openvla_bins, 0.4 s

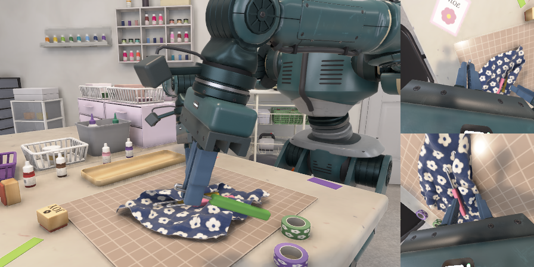R -12 94 593, 8 100 -4, -28 6 96, 37. L -10 72 330, -26 94 23, -29 -30 91, 5. Base. Camera 271, -1 -98 -21

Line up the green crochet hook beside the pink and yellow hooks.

130 146 123 141 117 130 87 128 128 128 128 128 128 0 128 128 128
